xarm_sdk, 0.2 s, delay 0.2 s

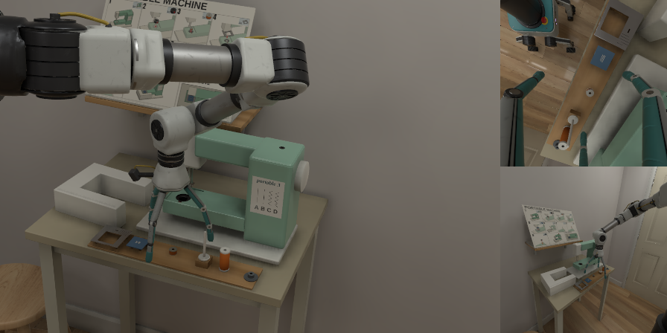R 360 -369 863, -1 0 -100, 88 -47 -1, 175, tips 0 -95 200, 82 47 200, -82 47 200. Base. Camera -945 -427 1757, 88 -8 -47, -6 -100 6
arm.set_servo_cartesian([359.6, -369.0, 863.5, -179.7, 0.4, 62.2])
arm.set_gripper_position(850)
arm.move_thumb(0.0, -94.8, 199.7)
arm.move_index(81.9, 47.2, 200.0)
arm.move_middle(-82.1, 47.3, 200.0)
base.move(0.0, 0.0, 0.0)

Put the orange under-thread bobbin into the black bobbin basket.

arm.set_servo_cartesian([367.9, -372.0, 853.5, -179.7, 0.4, 62.2])
arm.set_gripper_position(686)
arm.move_thumb(0.0, -74.2, 199.7)
arm.move_index(64.9, 38.0, 200.1)
arm.move_middle(-65.6, 38.0, 200.1)
base.move(0.2, -0.1, 0.0)
